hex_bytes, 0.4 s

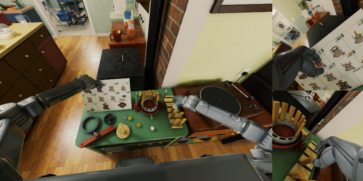R 282 623 364, 0 100 1, -2 -1 100, 24, tips 12 21 105, 20 58 106, 6 57 105, -8 33 55, -18 33 50. L -264 561 459, 5 100 2, 16 1 -99, 20, tips 12 -23 105, 20 -55 106, 5 -56 105, -8 -33 56, -18 -33 50. Base. Head -6 52. Camera 788, 0 78 62, 100 0 0

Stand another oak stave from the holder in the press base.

7D480684B8097FB88FB41800800800800800800800800800800800800800800800800800800800800800BF9800800800800800800800800800800800800800800800800800800800800
